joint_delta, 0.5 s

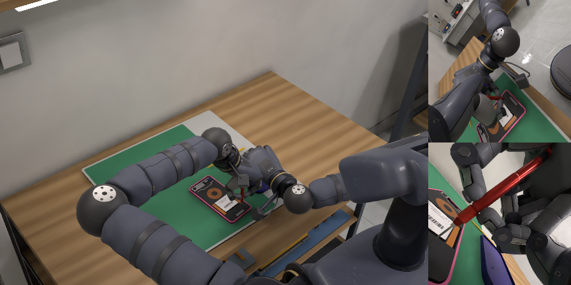R joints 65 28 -93 109 -23 -74 80, 608 -21 835, 77 -5 -64, 62 31 73, 0, tips 35 65 102, 21 42 64, 5 40 64, -10 38 59, -22 38 55. L joints 99 36 -101 105 102 -54 -21, 483 52 848, 4 15 -99, -10 98 15, 0, tips 18 -36 106, 19 -57 107, 6 -45 62, -10 -43 56, -22 -42 51. Torso joints 559. Base. Camera -283 470 1796, 69 -31 -66, -39 -92 2

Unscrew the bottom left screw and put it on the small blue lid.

R500500500499500500500500t500500500i500500501m500500500r500500500l500500500 L501496497498497498507500t501493496i501505498m500500500r500500500l500500500
